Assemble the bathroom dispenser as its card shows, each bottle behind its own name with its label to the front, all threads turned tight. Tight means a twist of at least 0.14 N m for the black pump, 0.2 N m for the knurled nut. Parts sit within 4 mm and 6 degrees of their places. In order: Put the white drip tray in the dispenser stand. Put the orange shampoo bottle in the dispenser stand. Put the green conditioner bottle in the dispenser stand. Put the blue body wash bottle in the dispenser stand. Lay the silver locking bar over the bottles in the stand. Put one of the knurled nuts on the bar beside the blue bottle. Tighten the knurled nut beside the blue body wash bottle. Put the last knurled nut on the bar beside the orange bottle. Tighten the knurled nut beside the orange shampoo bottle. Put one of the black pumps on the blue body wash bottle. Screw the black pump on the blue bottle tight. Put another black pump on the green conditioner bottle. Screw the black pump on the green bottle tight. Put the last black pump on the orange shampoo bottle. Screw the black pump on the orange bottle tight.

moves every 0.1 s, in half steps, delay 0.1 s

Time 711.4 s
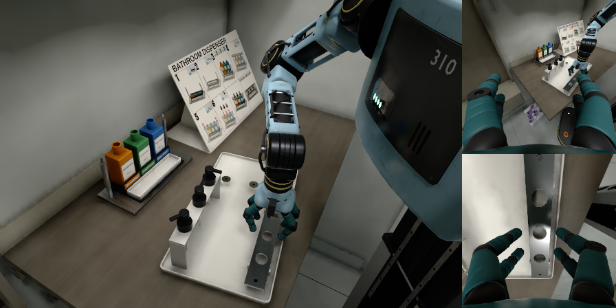C539 R529645364500600500595500470051t519467631i519534631m481533631r481467631e537579439 L510567260457536583590508543112t519566631i519434631m481434631r481566631e597584236

R501510501
R501520501
R501534501
R501544501499500501500
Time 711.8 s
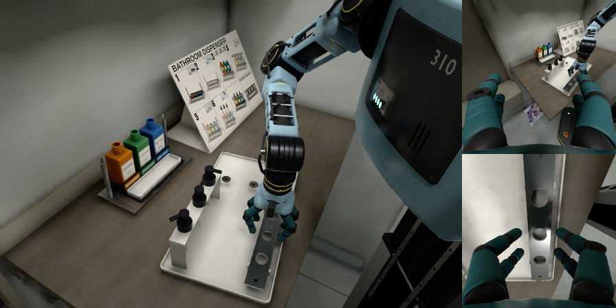C539 R529647364500600500595500470051t519467631i519534631m481533631r481467631e537579438 L510567260457536583590508543112t519566631i519434631m481434631r481566631e597584236

R501544501
R503538503
R501524501
hold
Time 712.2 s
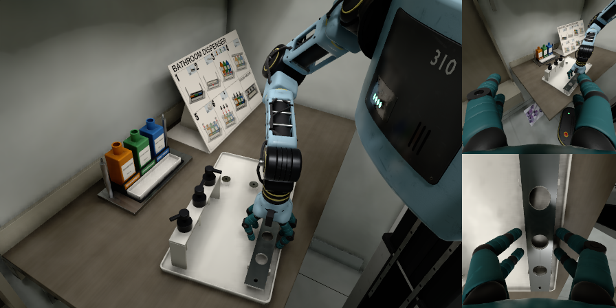C539 R529654364500600500595500470051t519467631i519534631m481533631r481467631e538581437 L510567260457536583590508543112t519566631i519434631m481434631r481566631e597584236

hold
Rt500506500i500494500m500495500r500506500
Rt500510500i500495500r500510500
Rt500505500i500495500m500495500r500505500
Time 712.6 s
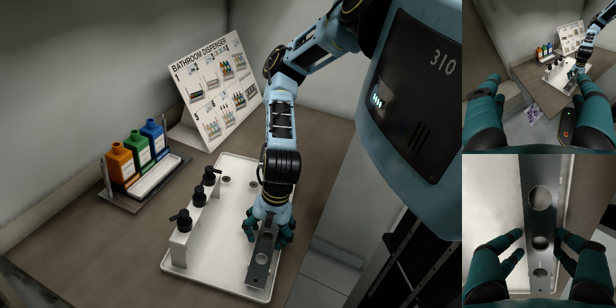C539 R529655364500600500595500470045t519469631i519531631m481531631r481469631e539581437 L510567260457536583590508543112t519566631i519434631m481434631r481566631e597584236

Rt500499500i500495500m500495500r500505500
Rt500502499i500494499m500495499r500504499
Rt500508498i500489497m500489497r500511497
Rt500513497i500484496m500484496r500517495
Ri500484496m500484496r500517495
Rm500484496
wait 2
R501486501
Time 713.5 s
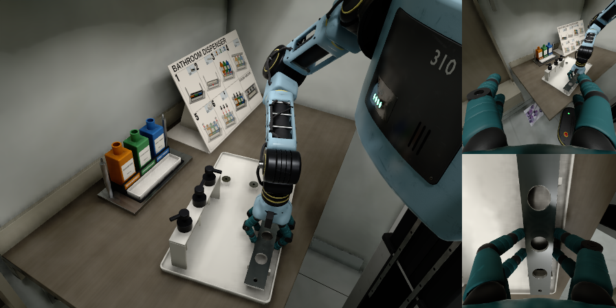C539 R529655364500600500595500470039t519473630i519528631m481528631r481473631e539581437 L510567260457536583590508543112t519566631i519434631m481434631r481566631e597584236

R501468501
R493442505500502500500
R481420509
R455400519500504500500
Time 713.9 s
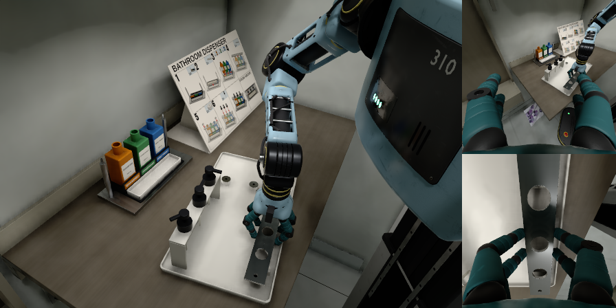C539 R528649364500600500595500470039t519473630i519528631m481528631r481473631e538580438 L510567260457536583590508543112t519566631i519434631m481434631r481566631e597584236

R432390529500504500500
R412388539500506500500
R403390546500506500500
R395400555500506500500
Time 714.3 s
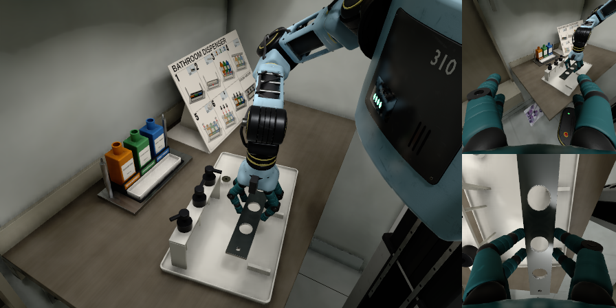C539 R517632368500600499594500467039t519473630i519528631m481528631r481473631e535573443 L510567260457536583590508543112t519566631i519434631m481434631r481566631e597584236

R386414564500508500500
R378432575500508500500
R376448584500508500500
R375462591500508500500
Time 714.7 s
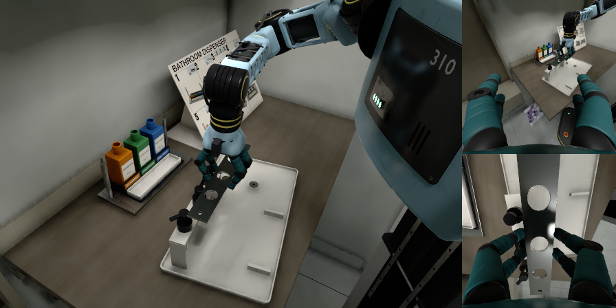C539 R498619379500600499593500463039t519473630i519528631m481528631r481473631e532563448 L510567260457536583590508543112t519566631i519434631m481434631r481566631e597584236

R373472593501508501500
R372480594501510501500
R373484595501510501500
R373488595501508501500
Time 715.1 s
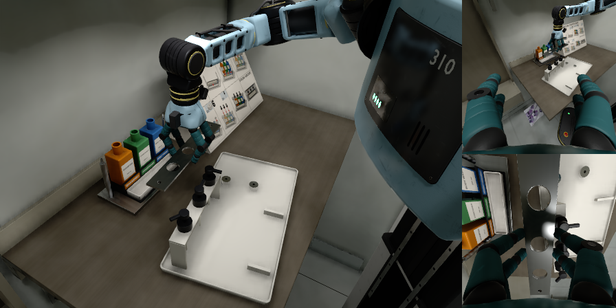C539 R477614394501600499591499459039t519473630i519528631m481528631r481473631e531558449 L510567261457536583590508543112t519566631i519434631m481434631r481566631e597584236

R375490594500508503500e461490477
R375494594
R378498591503506503500
R393510581503506503500
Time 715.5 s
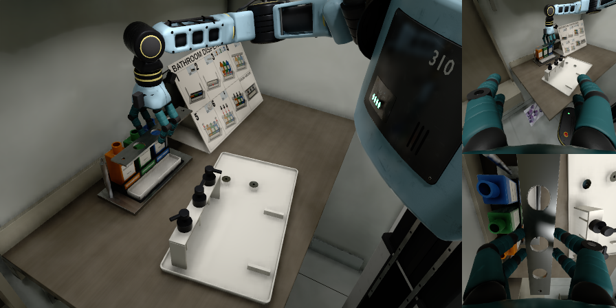C539 R456613409501600498589498455039t519473630i519528631m481528631r481473631e525556446 L510567261457536583590508543112t519566631i519434631m481434631r481566631e597585236

R415524566
R444534543
R468536525
R489528512
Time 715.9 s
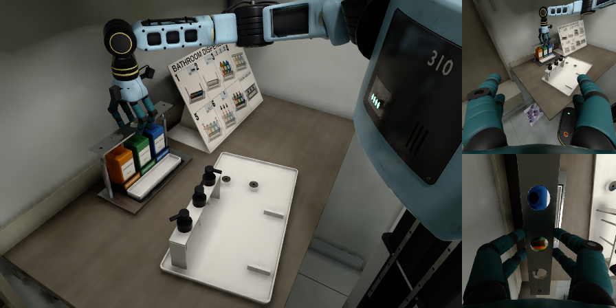C539 R442617419501600499588498453039t519473630i519528631m481528631r481473631e517556438 L510567261457536583590508543112t519566631i519434631m481434631r481566631e597585236

hold
hold
hold
R501500499
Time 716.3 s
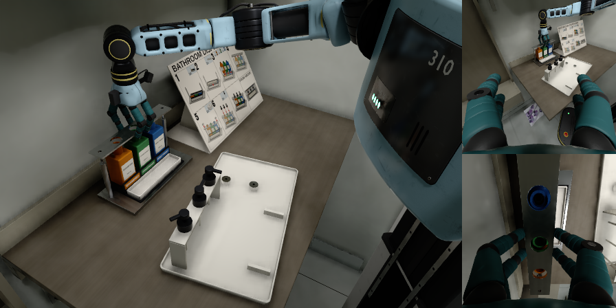C539 R441620420500600500588500453039t519473630i519528631m481528631r481473631e516558437 L510567261457536583590508543112t519566631i519434631m481434631r481566631e597585236

hold
R501498499500502500500
R501498496
R501500496501502501500
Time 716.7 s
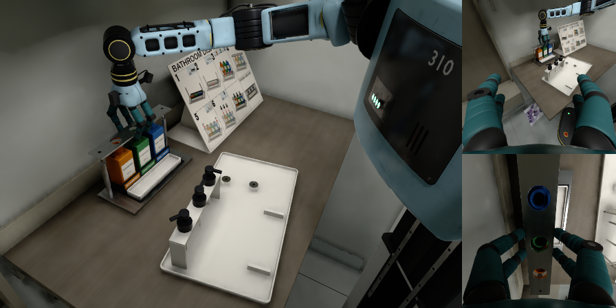C539 R441620420500600500588500453039t519473630i519528631m481528631r481473631e516558436 L510567261457536583590508543112t519566631i519434631m481434631r481566631e597585236

R501504496
R503508497
R503510500
R503510500
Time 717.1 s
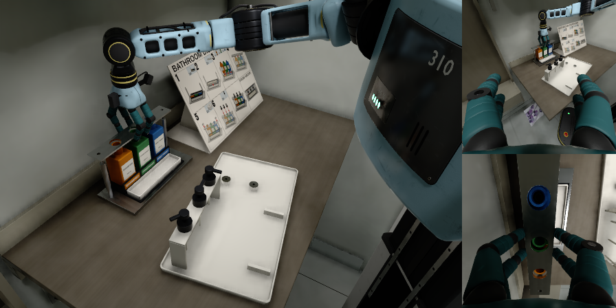C539 R441621420500600501588500452039t519473630i519528631m481528631r481473631e516558436 L510567261457536583590508543112t519566631i519434631m481434631r481566631e597585236

R503510500
R503510500
R503510500
R503510500
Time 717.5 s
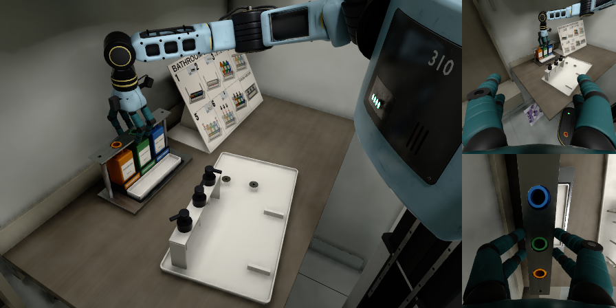C539 R441623420500600501588500452039t519473630i519528631m481528631r481473631e516559436 L510567261457536583590508543112t519566631i519434631m481434631r481566631e597585236

R503512500
R503498500
hold
hold
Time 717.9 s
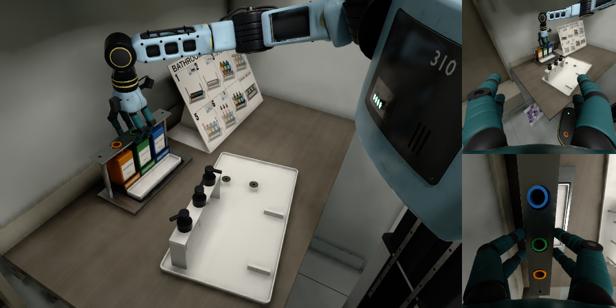C539 R441623420500600501588501452039t519473630i519528631m481528631r481473631e515559435 L510567260457536583590508543112t519566631i519434631m481434631r481566631e597585236

hold
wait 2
R501496501
R501494501
R503492503
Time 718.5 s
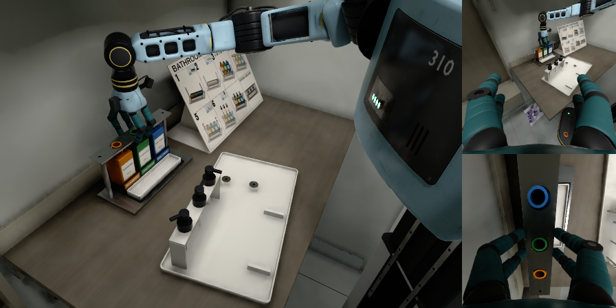C539 R441623420500600501588500452039t519473630i519528631m481528631r481473631e516559436 L510567261457536583590508543112t519566631i519434631m481434631r481566631e597585236

R503494503499500499500
hold
hold
hold
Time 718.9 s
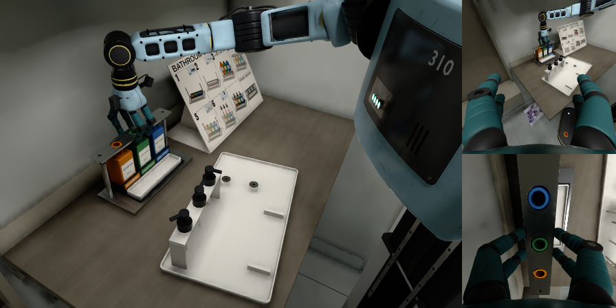C539 R441623420500600500588500452039t519473630i519528631m481528631r481473631e516559436 L510567261457536583590508543112t519566631i519434631m481434631r481566631e597585236

hold
Rt500510498i500483495m500483496r500516496
hold
R504496498
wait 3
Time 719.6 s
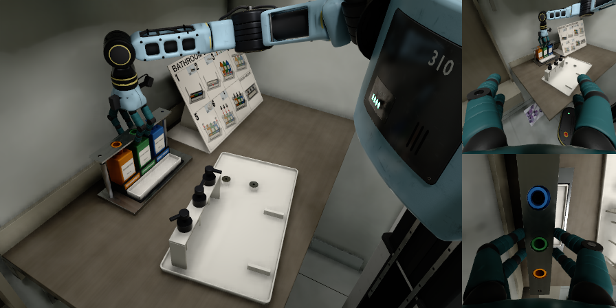C539 R441622420500600500588500452039t519473631i519528631m481528631r481473631e516559436 L510567261457536583590508543112t519566631i519434631m481434631r481566631e597585236

hold
R503502500
R503506500
R503510500
R503512500
R503512500
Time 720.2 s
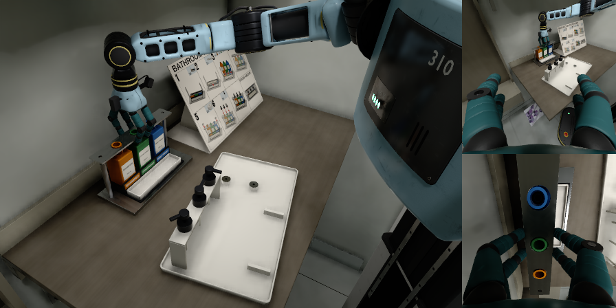C539 R441623420501600500588499452039t519473631i519528631m481528631r481473631e516559435 L510567261457536583590508543112t519566631i519434631m481434631r481566631e597585236

R503512500
R503512500
R503512500
R503512500
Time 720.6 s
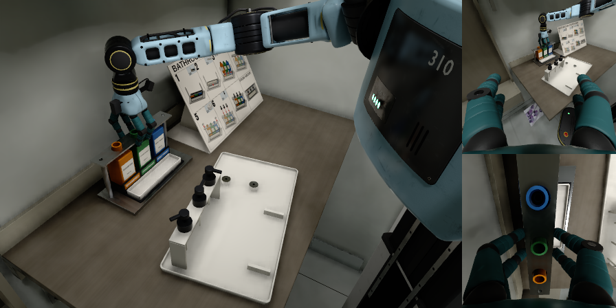C539 R441626420501600500588499452039t519473631i519528631m481528631r481473631e516560435 L510567261457536583590508543112t519566631i519434631m481434631r481566631e597585236

R503512500
R503498500
hold
hold
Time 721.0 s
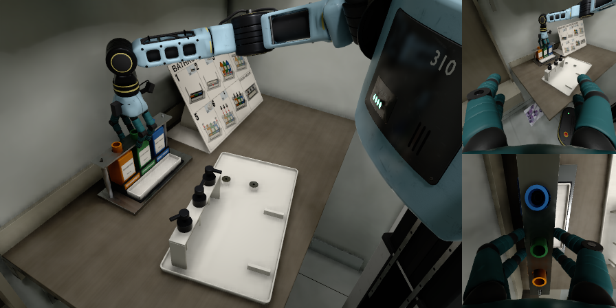C539 R441626420500600500588500452039t519473631i519528631m481528631r481473631e515560435 L510567260457536583590508543112t519566631i519434631m481434631r481566631e597585236

hold
hold
hold
Rt500510498i500485496m500485496r500514496
R501500501t500504499i500493499m500493499r500507499
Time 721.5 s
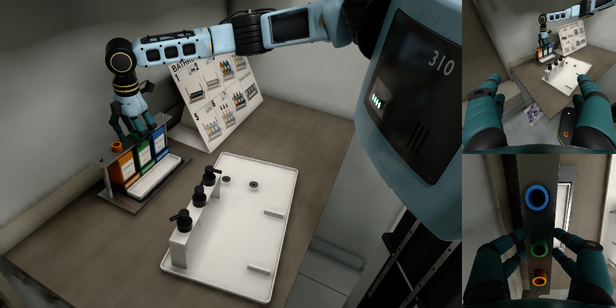C539 R441626420500600500588500452039t519473631i519528631m481528631r481473631e516560435 L510567261457536583590508543112t519566631i519434631m481434631r481566631e597585236

Rt500499500i500501500m500501500r500499500
Rt500497500i500503500m500503500r500497500
Rt500496500i500504500m500504500r500495500
Rt500494500i500506500m500506500r500493500
hold
Ri500503500m500503500
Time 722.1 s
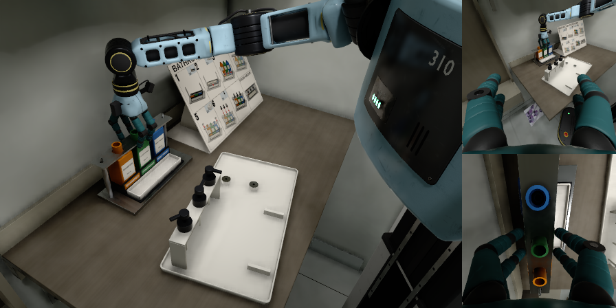C539 R441627420500600500588500452048t519468631i519532631m481532631r481468631e515560435 L510567261457536583590508543112t519566631i519434631m481434631r481566631e597585236

Rr500499500
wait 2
R503484500
R503468500500500503500t500505500i500495500m500495500r500505500
R506444500502500513500
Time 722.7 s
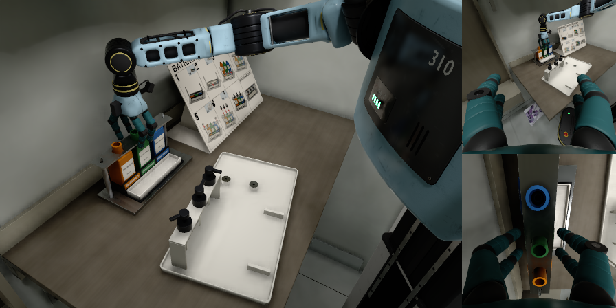C539 R441626420501600500588500452053t519465631i519535631m481535631r481465631e515560435 L510567261457536583590508543112t519566631i519434631m481434631r481566631e597585236

R514434499505500524500i500495500m500495500r500505500
R541444500512500546500t500502500i500496500m500496500r500504500
R573468494515498566500t500506499i500490498m500490498r500510498
R607500490519498580500t500502500i500496499m500496499r500504499
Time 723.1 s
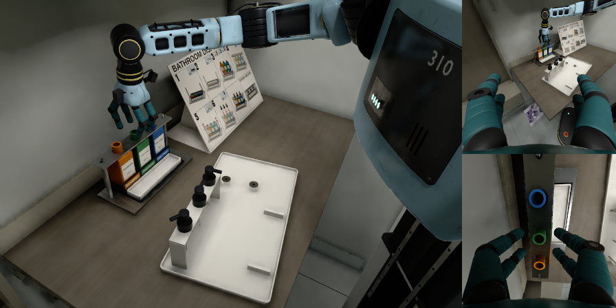C539 R442617420488599503587512452044t519470631i519530631m481530631r481470631e522557443 L510567261457536583590508543112t519566631i519434631m481434631r481566631e597585236

R629524481519496586500t500499500i500501500m500501500r500499500
R645544473519492580500r500496501
R653556464517490570500
R654560463512490552500
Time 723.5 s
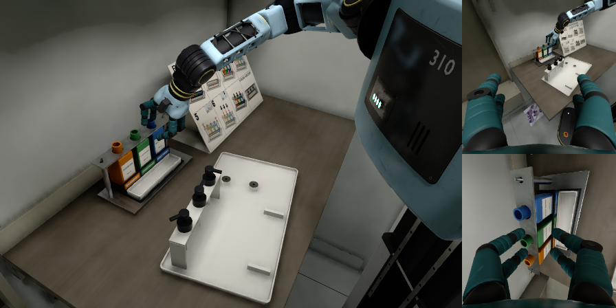C539 R460619420445582516571556457040t519471631i519527630m481527631r481473630e545550458 L510567261457536583590508543112t519566631i519434631m481434631r481566631e597585236

R653562464507492534500
R650560467502494507500
R640560472499496486500
R603542481499498480500
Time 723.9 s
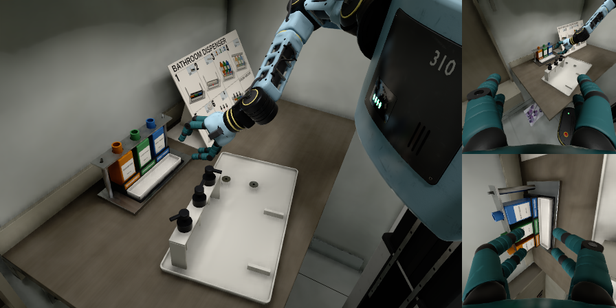C539 R484629414428567518559573464042t519471631i519529631m481529631r481471631e553549461 L510567261457536583590508543112t519566631i519434631m481434631r481566631e597584236

R558524491
hold
hold
hold
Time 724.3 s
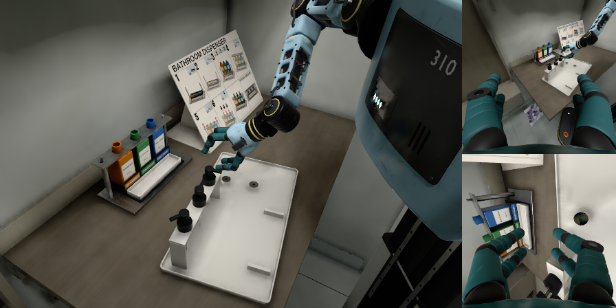C539 R496634412433573517565568465042t519471631i519529631m481529631r481471631e555550461 L510567261457536583590508543112t519566631i519434631m481434631r481566631e597584236

hold
hold
R541522489493498475500
R578542477487498447500
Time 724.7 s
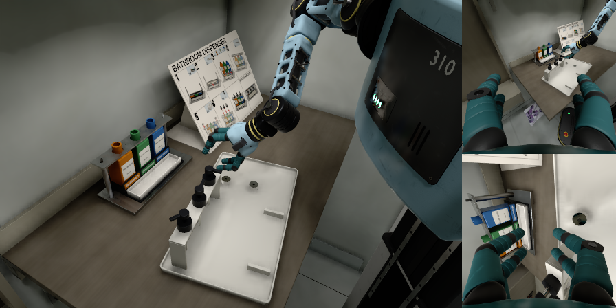C539 R497635412434573517565567464042t519471630i519529631m481529631r481471631e555550461 L510567261457536583590508543112t519566631i519434631m481434631r481566631e597585236

R605546469482498426500
R606536468480498419500
R578518474484498438500
hold
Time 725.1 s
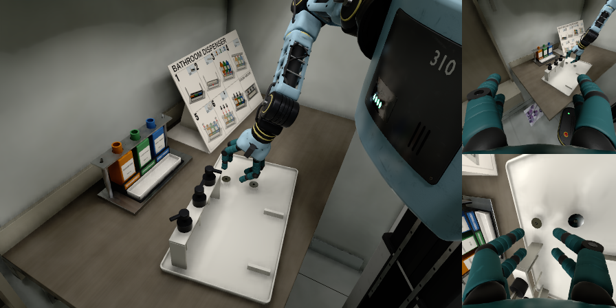C539 R513642408466594509585535461042t519471631i519529631m481529631r481471631e555548461 L510567261457536583590508543112t519566631i519434631m481434631r481566631e597585236

hold
hold
hold
hold
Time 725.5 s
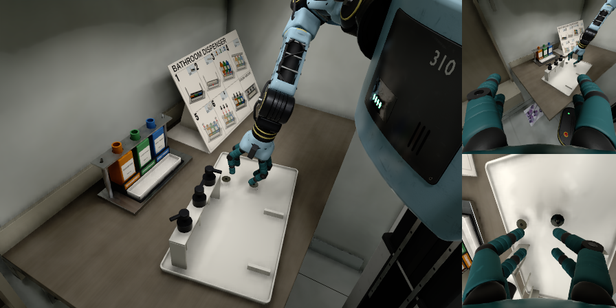C539 R516642406476597506588524460042t519471631i519529631m481529631r481471631e555547461 L510567261457536583590508543112t519566631i519434631m481434631r481566631e597585236

R518512495495498482500
R532524492492498465500
R531530490490498458500
R521530492490500464500
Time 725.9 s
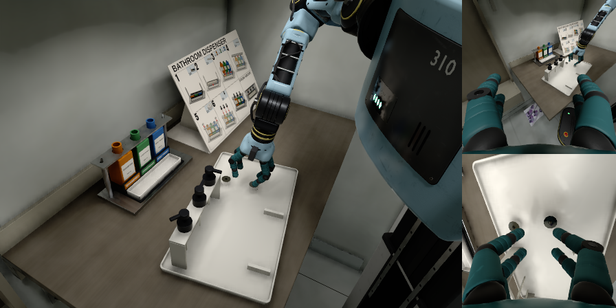C539 R520645405487599503591513460042t519471631i519529631m481529631r481471631e554548461 L510567261457536583590508543112t519566631i519434631m481434631r481566631e597585236

R510520495493500478500
R504510498497500489500
hold
hold
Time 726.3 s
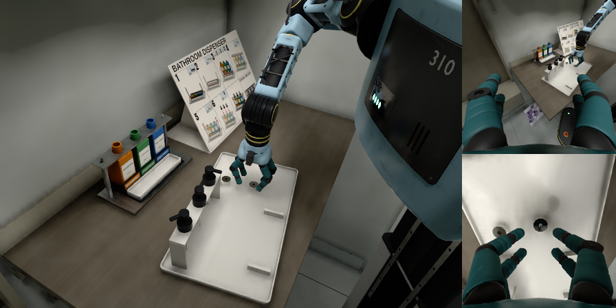C539 R521648405500600500592500460042t519471631i519529631m481529631r481471631e553551460 L510567261457536583590508543112t519566631i519434631m481434631r481566631e597585236

hold
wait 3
R501502501
hold
hold
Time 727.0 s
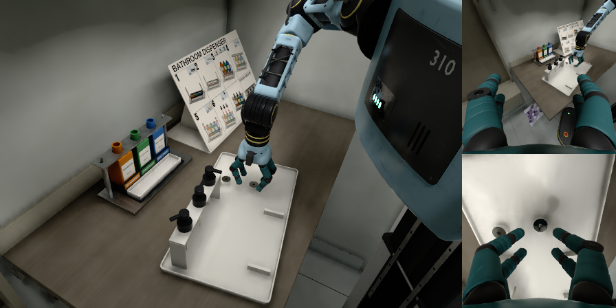C539 R521648405500600500592500460042t519471631i519529631m481529631r481471631e553551460 L510567261457536583590508543112t519566631i519434631m481434631r481566631e597585236

hold
R503508500
R503518500
R503532500
R501540499
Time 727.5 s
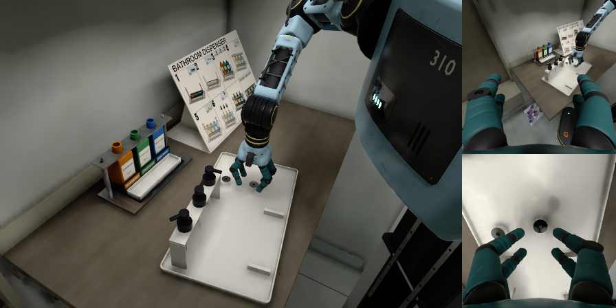C539 R522650405500600500592500460042t519471631i519529631m481529631r481471631e553552460 L510567261457536583590508543112t519566631i519434631m481434631r481566631e597585236

R503540497
R503534500
hold
R503510500
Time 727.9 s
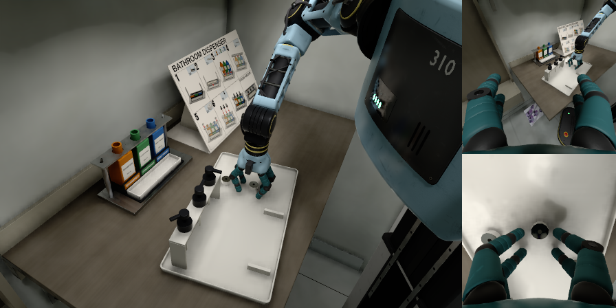C539 R522656404500600500592500460042t519471631i519529631m481529631r481471631e552556458 L510567261457536583590508543112t519566631i519434631m481434631r481566631e597584236

hold
Rt500505500i500495500m500495500r500506500
Rt500511500i500489500m500489500r500512500
Rt500511500i500489500m500489500
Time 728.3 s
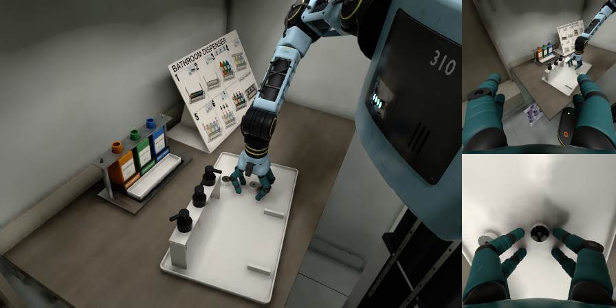C539 R522657404500600500592500460040t519472631i519528631m481528631r481472631e552557458 L510567261457536583590508543112t519566631i519434631m481434631r481566631e597584236

Rt500511500i500489500m500489500r500511500
Rt500502500i500495499m500495499r500505499
Rt500505498i500490497m500492497r500508497
Rt500508496i500484493m500488494r500513494
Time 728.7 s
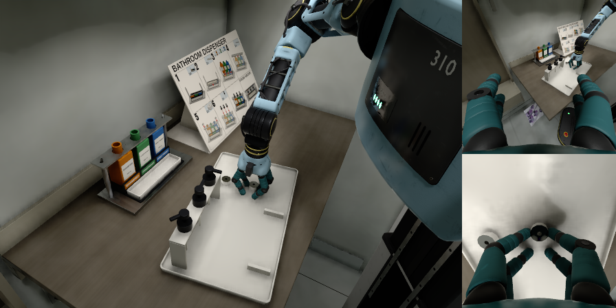C539 R522657404500600500592500460022t519482631i519520631m481516631r481484631e552557458 L510567260457536583590508543112t519566631i519434631m481434631r481566631e597584236

Ri500485494m500489495r500511495
Rt500510497i500483494m500491497r500509497
Ri500484495
Rm500496499
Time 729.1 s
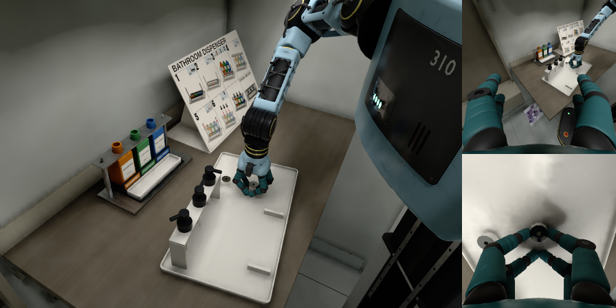C539 R522657404500600500592500460020t519482630i519518630m481507626r481494627e552557458 L510567261457536583590508543112t519566631i519434631m481434631r481566631e597585236

hold
hold
R500488500
R499470501500502500500
R489444506500506500500
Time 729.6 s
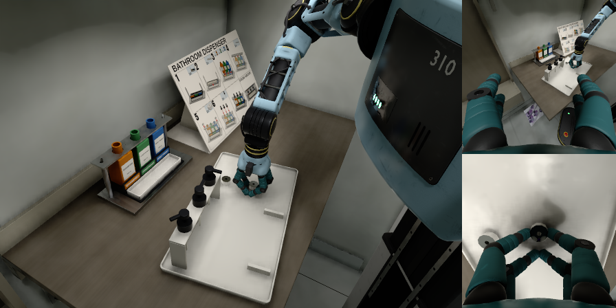C539 R522656404500600500592500460020t519482630i519518631m481507627r481494627e552557458 L510567261457536583590508543112t519566631i519434631m481434631r481566631e597585236

R482430511500512500500
R485442510
R492466506500508500500
hold
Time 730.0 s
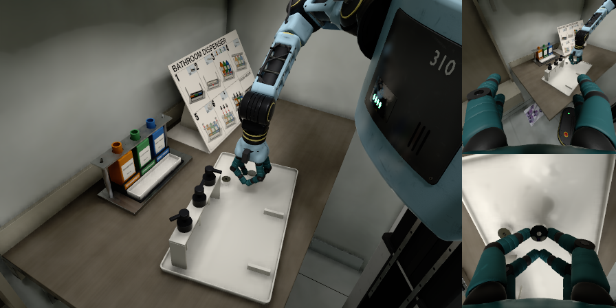C539 R519647406500600500590500456020t519482630i519518631m481507627r481494627e553550460 L510567261457536583590508543112t519566631i519434631m481434631r481566631e597585236

hold
hold
hold
R464474521500514500500
R428448542500528500500
